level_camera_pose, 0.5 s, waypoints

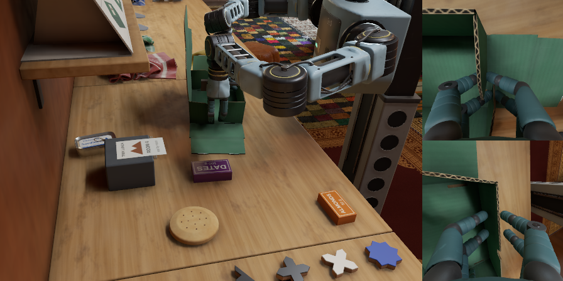R 109 536 1213, 36 93 -5, 93 -36 -5, 19, tips 19 -15 130, 19 20 131, -19 27 130, -19 -15 130. L 33 568 1029, 0 100 0, 3 0 -100, 0, tips 19 -5 125, 19 -18 129, -19 -6 126, -19 8 126. Base. Camera 1396, 2 53 85, 100 -3 0
R527634553536593495593464495019t500500500i500500500m500500500r500500500 L508642507500600500503500400000t500500500i500500500m500500500r500500500 B500500500

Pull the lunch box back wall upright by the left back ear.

R528615566515597480589478460000t500504499i500490499m500485499r500506499 Lt500486489i500515495m500510495r500489495
